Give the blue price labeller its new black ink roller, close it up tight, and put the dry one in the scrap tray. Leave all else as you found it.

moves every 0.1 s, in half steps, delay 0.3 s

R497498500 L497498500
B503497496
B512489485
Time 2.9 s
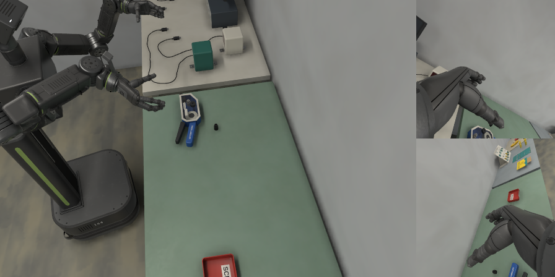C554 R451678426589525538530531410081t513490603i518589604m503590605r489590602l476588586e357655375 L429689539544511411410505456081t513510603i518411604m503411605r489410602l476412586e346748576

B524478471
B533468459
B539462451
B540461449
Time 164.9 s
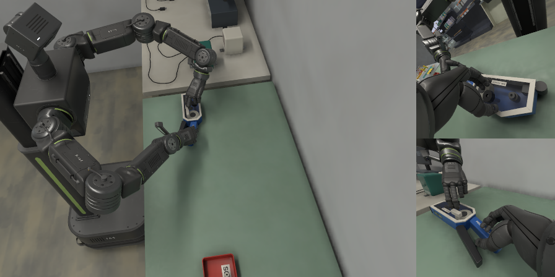C554 R462760447481576562593495535022t513522605i520557605m505557605r492533556l482533550e417699351 L469758486500600500553500585044t513489604i520433605m505432605r492466553l482467549e420703540

Lr500500502l500500501
hold
R498504501 L500492500
R498492501 L500480500e502486496
R499472498m499503502e496478498 L498464501499496496500e495472510
R498450494e489466493 L494450505498488491500e484458527
R498428476m501500500e474458485 L487438519494474484500
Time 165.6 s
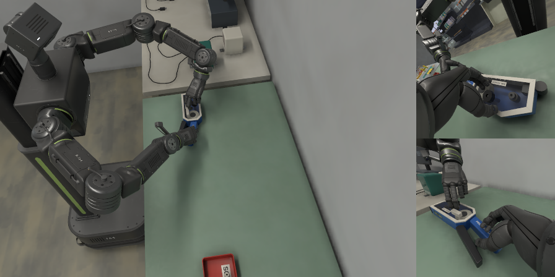C554 R462760447481576562593495535022t513522605i520557605m505556605r492533556l482533550e417699352 L469758486500600500553500585044t513489604i520433605m505432605r492466555l482467550e420702540

R501416452m501498499e452468462 L476426536492462475500
R506412424498500501500m501498498e435492448 L467424554488452468500
R508418401498498501500e424516441 L462432567487446464500
R507430389e421526444 L457442576486442462500
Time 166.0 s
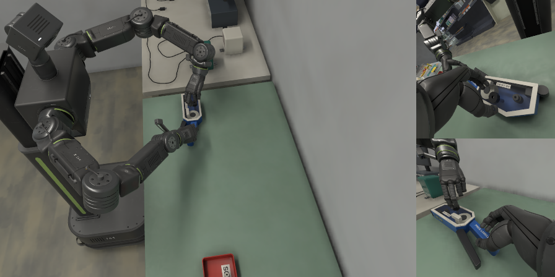C554 R463752445481576562594496535023t513522605i520557605m505559607r492533556l482533550e413693349 L468750487506600499546498589044t513489604i520433605m505432605r492466555l482467550e416695548

R509440384e424528451 L451448587485442460500
R508452396e438524464 L447454592484442463500
R507462415e451516473 L447458595484446463500
R505474441 L452464583487454469500
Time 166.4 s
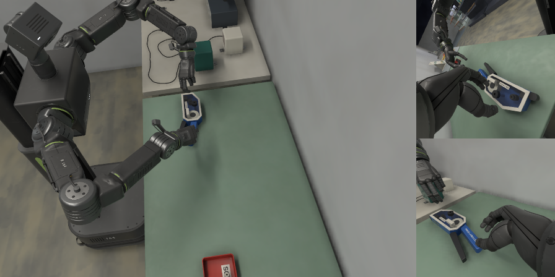C554 R465740430481577561594496534023t513522605i520557605m505557605r492533556l482533550e400696339 L464739498527596498517497598044t513489604i520433605m505432605r492466555l482467550e397688568

R503486466500498500500 L461472565489464475500
L472482545494474484500
hold
L492496509499494496500
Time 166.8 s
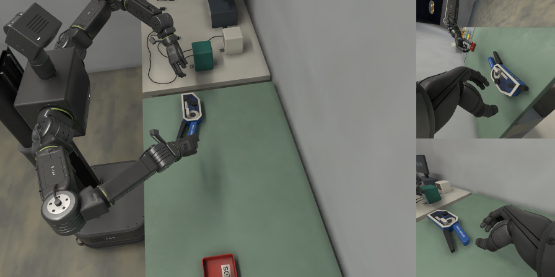C554 R466734417481576561594496535023t513522605i520557605m505557605r492533556l482533550e394698336 L456732512545589501488505599044t513489604i520433605m505432605r492466555l482467550e376689581

hold
hold
hold
hold
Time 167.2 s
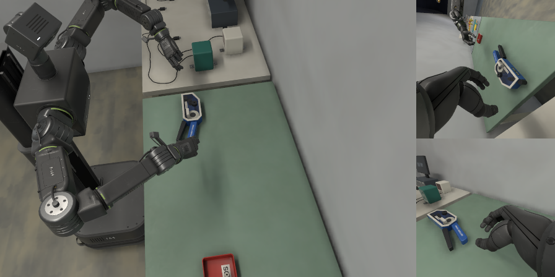C554 R466734415480576561593496535023t513522605i520557605m505557605r492533556l482533550e394699336 L454731517550587503480508598044t513489604i520433605m505432605r492466555l482467550e371691583

hold
R498500501
R497500503
hold
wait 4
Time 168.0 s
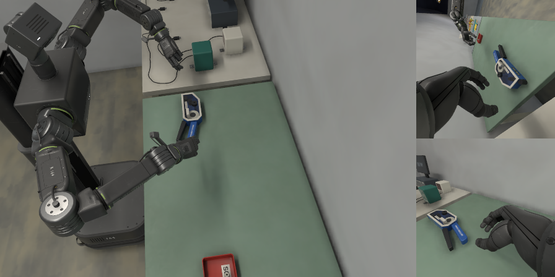C554 R466734416480577561593496535023t513522605i520557605m505557605r492533556l482533550e394699336 L454731517550586503480508598044t513489604i520433605m505432605r492466555l482467550e371691583

hold
hold
hold
hold
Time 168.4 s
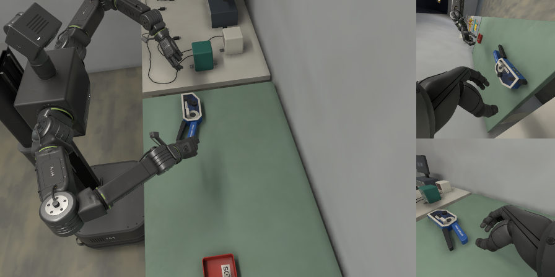C554 R466734416480577561593496535023t513522605i520557605m505557605r492533556l482533550e394699336 L454731517550586503480508598044t513489604i520433605m505432605r492466555l482467550e371691583

hold
hold
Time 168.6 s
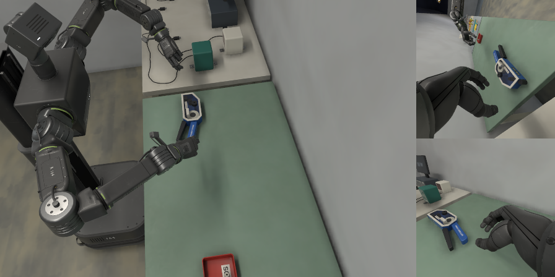C554 R466734416480577561593496535023t513522605i520557605m505557605r492533556l482533550e394699336 L454731517550586503480508598044t513489604i520433605m505432605r492466555l482467550e371691583

hold
hold
hold
hold
hold
hold
hold
hold
hold
hold
hold
hold
hold
hold
hold
hold
hold
hold
hold
hold
hold
hold
L498498501
done
